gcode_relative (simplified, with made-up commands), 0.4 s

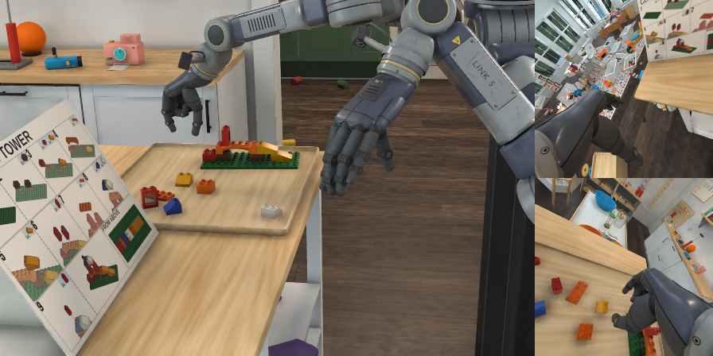R 541 -271 136, 0 0 -100, 70 -71 0, 28, tips 15 18 124, 15 76 125, 7 44 74, -10 40 66, -22 39 59. L 369 345 231, 1 0 -100, -91 -42 -1, 96, tips 15 12 123, 21 -106 124, 4 -106 125, -13 -107 122, -28 -104 102. Base. Camera 714 1312 617, -20 -91 -36, -97 23 -4

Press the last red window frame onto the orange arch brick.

T1 G91 G1 X48.8 Y51.7 Z-15.2 A0.2 B0.0 C28.0 S27.5
